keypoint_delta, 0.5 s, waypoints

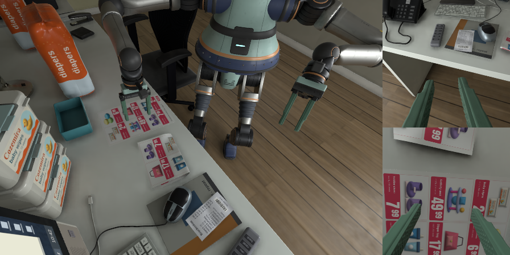R -179 589 542, -4 100 -7, -89 -7 -46, 74. L 313 458 400, -42 62 -67, -84 1 54, 35. Camera 645, 3 77 63, 100 -4 0

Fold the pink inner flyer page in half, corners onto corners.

R477517527513495518503506512 L499500500
